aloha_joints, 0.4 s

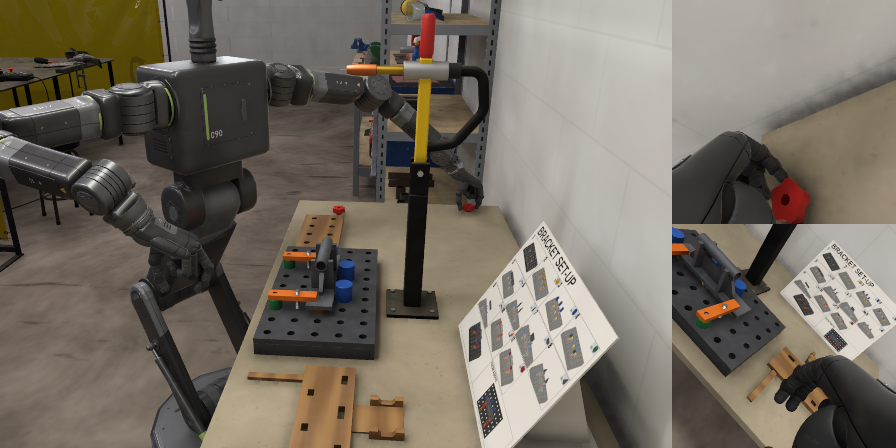R joints 85 90 -94 109 110 -51 -40, 377 -380 172, 0 0 -100, 64 77 0, 42, tips 15 18 124, 24 75 125, 6 75 125, -10 40 66, -22 39 59. L joints 68 74 -122 46 94 -16 46, 346 778 -21, 0 0 -100, -56 -83 0, 27, tips 15 -18 124, 15 -77 125, 6 -43 74, -10 -40 66, -21 -39 60. Torso joints 374. Base. Camera 1176 -889 670, -60 70 -39, 76 65 0
[1.179, 1.286, -2.133, 0.806, 1.642, -0.279, 0.807, 0.29, 0.015, -0.018, 0.124, 0.015, -0.077, 0.125, 0.006, -0.043, 0.074, -0.010, -0.040, 0.066, -0.021, -0.039, 0.060, 1.491, 1.565, -1.642, 1.900, 1.924, -0.892, -0.703, 0.44, 0.015, 0.018, 0.124, 0.024, 0.075, 0.125, 0.006, 0.075, 0.125, -0.010, 0.040, 0.066, -0.022, 0.039, 0.059, 0.374, 0.000, 0.000, 0.000]

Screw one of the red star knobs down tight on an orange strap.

[1.175, 1.285, -2.131, 0.802, 1.647, -0.277, 0.804, 0.18, 0.015, -0.023, 0.124, 0.015, -0.067, 0.125, 0.006, -0.043, 0.075, -0.010, -0.040, 0.067, -0.021, -0.038, 0.060, 1.491, 1.565, -1.642, 1.900, 1.924, -0.892, -0.703, 0.44, 0.015, 0.018, 0.124, 0.024, 0.075, 0.125, 0.006, 0.075, 0.125, -0.010, 0.040, 0.066, -0.021, 0.039, 0.059, 0.374, 0.000, 0.000, 0.000]
